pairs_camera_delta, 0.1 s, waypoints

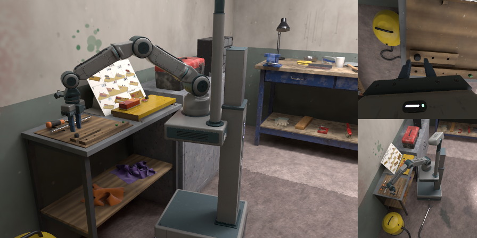R -474 40 1448, 0 94 33, 35 -31 88, 34. Base. Camera 1433, 0 -94 -33

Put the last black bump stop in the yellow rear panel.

position x=+0 y=+22 z=+9 rotation rx=-0.5 ry=-0.5 rz=-0.1 | base forward=-1 left=+0 turn_left=+0.0
